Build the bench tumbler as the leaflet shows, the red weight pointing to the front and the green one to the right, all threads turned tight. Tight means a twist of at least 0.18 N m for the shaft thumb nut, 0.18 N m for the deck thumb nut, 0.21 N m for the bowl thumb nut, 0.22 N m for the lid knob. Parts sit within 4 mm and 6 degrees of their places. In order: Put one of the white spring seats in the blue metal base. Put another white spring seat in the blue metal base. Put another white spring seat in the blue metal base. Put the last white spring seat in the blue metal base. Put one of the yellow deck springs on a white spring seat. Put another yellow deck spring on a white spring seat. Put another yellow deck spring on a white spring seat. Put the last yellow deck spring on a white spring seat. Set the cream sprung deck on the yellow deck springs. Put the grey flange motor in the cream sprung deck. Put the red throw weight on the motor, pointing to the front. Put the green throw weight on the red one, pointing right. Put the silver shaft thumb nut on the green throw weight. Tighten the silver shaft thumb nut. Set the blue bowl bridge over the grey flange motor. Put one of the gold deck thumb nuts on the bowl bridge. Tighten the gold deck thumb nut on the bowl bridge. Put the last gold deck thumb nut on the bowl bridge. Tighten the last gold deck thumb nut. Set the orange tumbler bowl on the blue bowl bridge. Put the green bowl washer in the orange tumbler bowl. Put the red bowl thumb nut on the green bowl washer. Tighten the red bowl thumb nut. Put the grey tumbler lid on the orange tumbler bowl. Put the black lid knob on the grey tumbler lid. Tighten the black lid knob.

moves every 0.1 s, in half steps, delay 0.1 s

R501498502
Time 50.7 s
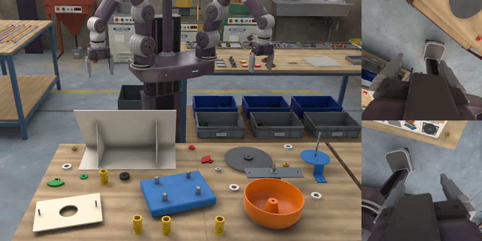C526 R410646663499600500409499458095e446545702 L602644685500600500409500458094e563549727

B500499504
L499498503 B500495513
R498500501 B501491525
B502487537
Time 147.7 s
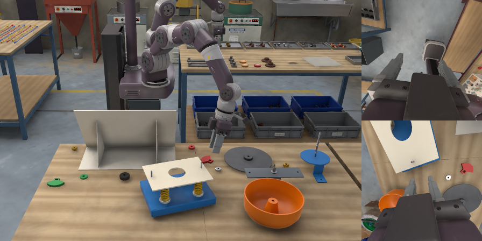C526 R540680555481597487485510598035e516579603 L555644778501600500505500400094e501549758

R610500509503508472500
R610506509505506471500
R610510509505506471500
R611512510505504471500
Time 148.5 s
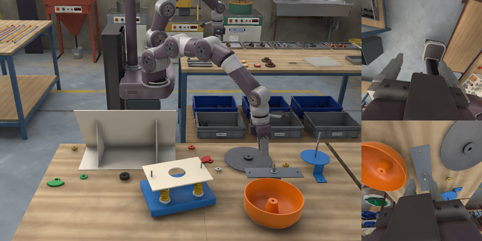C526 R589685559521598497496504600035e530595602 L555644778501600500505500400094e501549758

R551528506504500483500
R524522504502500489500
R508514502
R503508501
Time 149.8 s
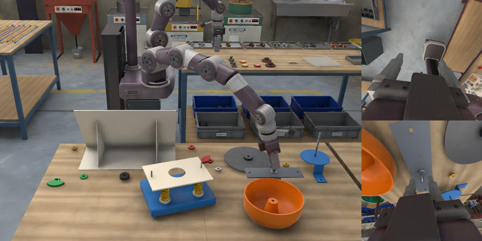C526 R599701560530595500496501600035e535615600 L555644778501600500505500400094e501549758

R497514502
hold
hold
hold
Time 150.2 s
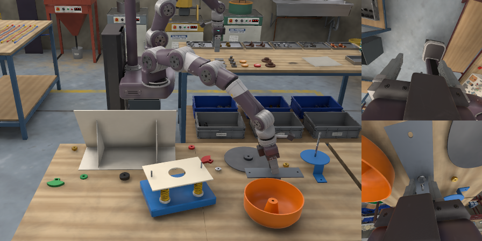C526 R599705560531595500496501600035e535619600 L555644778501600500505500400094e501549758

hold
R498498501502500499466
hold
hold
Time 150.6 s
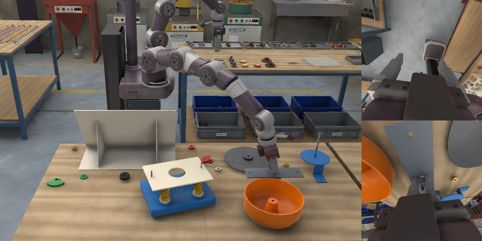C526 R599705560531595501496501600010e535619600 L555644778501600500505500400094e501549758

hold
R496486500
R491466501
R482442497499500498500
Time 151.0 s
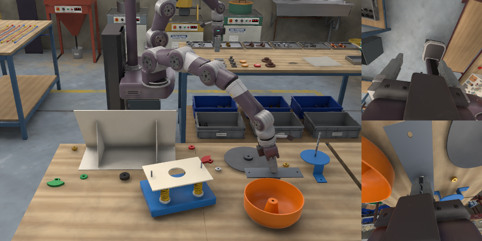C526 R599705560530595501496500600010e535619600 L555645778500600500505500400094e501549758

R468428494499498498500
R456420495499496498500
R452424492499496498500
R451430491500496500500
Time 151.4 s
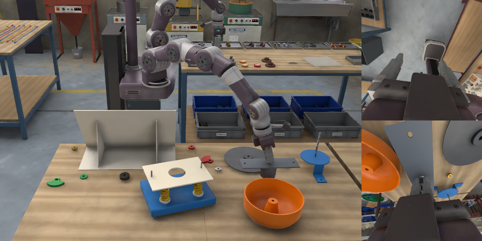C526 R592691558531595501494501600010e531604600 L555644778500600500505500400094e501549758

R451436491500496500500
R448440488499496498500
R439448489499496498500
R431456489500494500500
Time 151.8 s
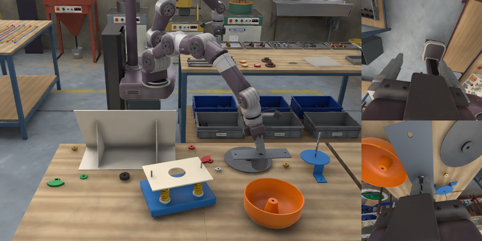C526 R581680556531595502491501600010e524591599 L555644778500600500505500400094e501549758

R430464487500494500500
R430468487500494500500
R429468486500494500500
R429468486500494500500e463468490 Le501500497
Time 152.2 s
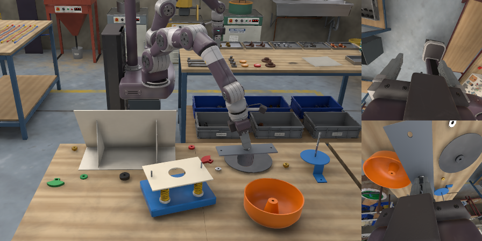C526 R566674553530595503486501599010e515583598 L555644778500600500505500400094e501549758

R428468487499494498500
R428468487499494498500
R429468488500494500500
R428470487500496500500
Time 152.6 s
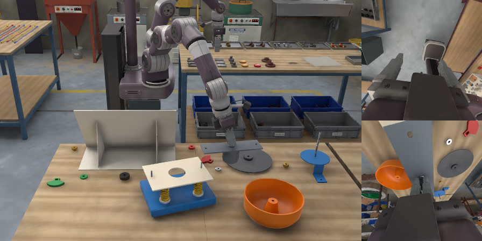C526 R550669549530595505481501598010e506576597 L555644778501600500505500400094e501549758

R428472487500494500500
R428476487500494500500
R427482485497494499500
R425488486497494499500
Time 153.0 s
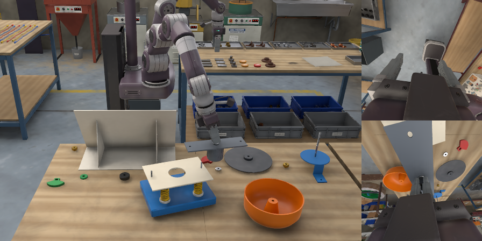C526 R535665546530595506477501597010e498573597 L555644778500600500505500400094e501549758

R425488486497494499500
R424490484497494499500
R425494486496494498500
R428498487497494499500
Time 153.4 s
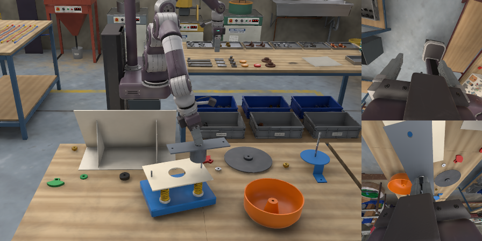C526 R519665542530595506473503596010e489571595 L555644778501600500505500400094e501549758

R428504487500496500500
R437510490503496501500
R454514494503496501500
R470514498
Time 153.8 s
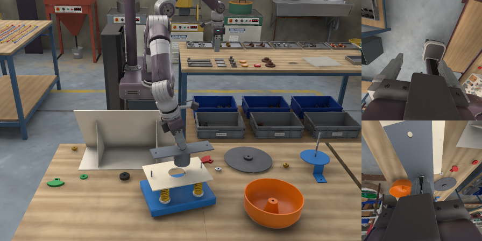C526 R504668540529595508469502595010e482574592 L555644778501600500505500400094e501549758

R484508501
R494502502500500500500
R497498502
R497496502502500499500
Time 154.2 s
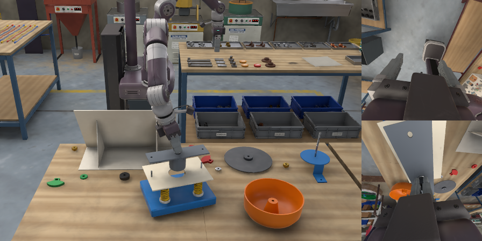C526 R502672539529595508468501595010e480576590 L555644778501600500505500400094e501549758

hold
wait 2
R498490504
hold
hold
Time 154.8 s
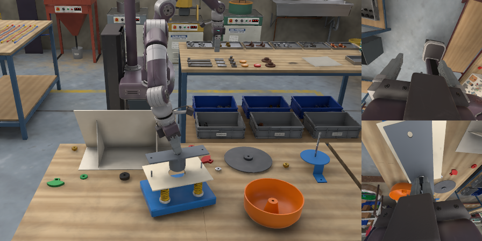C526 R501672539529595509468501595010e480577590 L555644778501600500505500400094e501549758

hold
R498508504
R496522505500498500500
R496520505
R498512504
